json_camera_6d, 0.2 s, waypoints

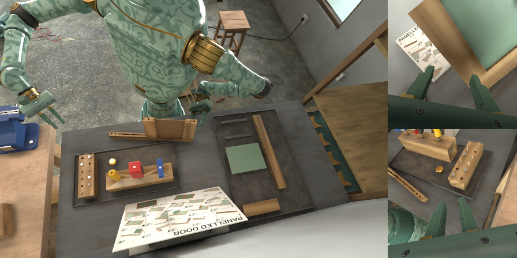R -540 -22 808, 45 75 49, -67 65 -37, 22. L 12 -23 972, -23 89 -39, -70 12 70, 62. Base. Camera 961, 11 -42 -90
{"right": {"position": [-0.540, -0.022, 0.808], "rotation": [0.588, 0.161, -0.793, -0.670, 0.647, -0.365], "gripper": 0.022}, "left": {"position": [0.012, -0.023, 0.972], "rotation": [-0.675, -0.434, -0.596, -0.700, 0.122, 0.704], "gripper": 0.062}, "base": [0.000, 0.000, 0.000]}

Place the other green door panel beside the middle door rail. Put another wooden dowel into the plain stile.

{"right": {"position": [-0.516, 0.031, 0.797], "rotation": [0.584, 0.168, -0.794, -0.685, 0.626, -0.372], "gripper": 0.022}, "left": {"position": [0.029, -0.014, 0.963], "rotation": [-0.754, -0.537, -0.378, -0.498, 0.092, 0.862], "gripper": 0.062}, "base": [0.000, 0.000, 0.000]}
